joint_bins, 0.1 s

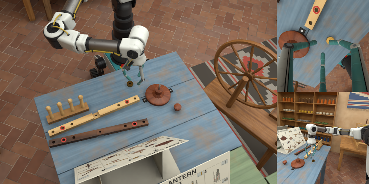R joints 77 50 -69 101 -100 99 48, 515 -196 71, 0 0 -100, -100 1 0, 44, tips 0 -29 200, 24 14 199, -25 14 199. Torso joints 274. Base. Camera 1230 -629 1187, -47 30 -83, 47 88 5

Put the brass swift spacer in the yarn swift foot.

125 130 127 130 127 126 128 64 128 128 128 128 128 128 128 128 128 128 128 128 128
